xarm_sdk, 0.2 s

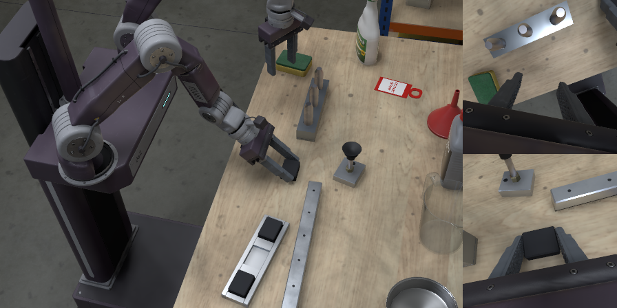R 520 0 20, 71 0 -70, 0 -100 0, 53. L 445 227 166, 0 0 -100, -58 -81 0, 59. Camera 759 -1033 1321, -23 61 -76, 96 28 -7
right.set_servo_cartesian([519.8, -0.2, 20.0, 179.9, -45.3, -0.1])
right.set_gripper_position(408)
left.set_servo_cartesian([445.1, 226.8, 165.9, -179.9, 0.1, -35.6])
left.set_gripper_position(457)

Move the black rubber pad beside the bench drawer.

right.set_servo_cartesian([519.5, -0.3, 19.2, 179.6, -45.2, 0.2])
right.set_gripper_position(555)
left.set_servo_cartesian([445.4, 226.8, 165.8, -179.9, 0.1, -35.6])
